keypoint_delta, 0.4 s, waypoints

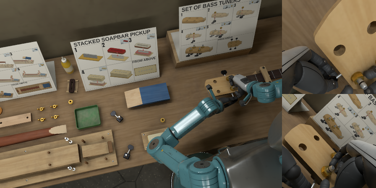R 448 1120 463, -1 100 2, -34 -2 94, 19, tips 16 22 107, 17 68 107, 6 43 74. L 451 1140 416, 92 10 38, 9 -100 4, 0, tips 15 -39 124, 24 -54 126, 6 -54 125. Base. Camera 1273, 0 93 36, 100 0 0

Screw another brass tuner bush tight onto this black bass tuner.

R496501504517500518481500474t500504499i500497499m500500501 L498501501501500499501500499t501487495i498509496m501505498 B500500500
